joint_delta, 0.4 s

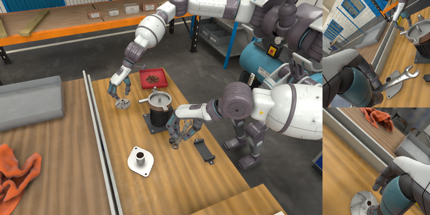R joints 129 38 -113 79 73 -41 40, 942 -204 776, -1 -2 -100, 98 22 -2, 39, tips 21 28 154, 29 87 155, 5 88 154. L joints 132 64 -98 101 91 -44 -10, 818 300 942, 20 3 -98, -70 70 -13, 10, tips 22 -43 153, 30 -73 154, 6 -74 154. Torso joints 320. Base. Camera 1071 723 1528, -27 -68 -68, -93 36 2

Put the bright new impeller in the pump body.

R495502500502488506508501t500499499m500501499 L500500500500501500499490t503482494i499511496m500505498 B500500500
